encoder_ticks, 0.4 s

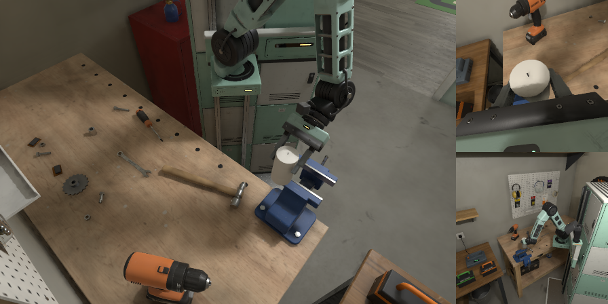R joints -45 27 -7 130 -77 53 -28, 635 -19 238, 55 -60 -58, -73 -68 0, 59. Torso joints 804. Camera 1038 -190 826, -61 3 -79, 6 100 -1
1535,2360,1968,3529,1177,2656,1725,59,804

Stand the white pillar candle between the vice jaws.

1472,2413,2021,3443,1262,2721,1704,49,804
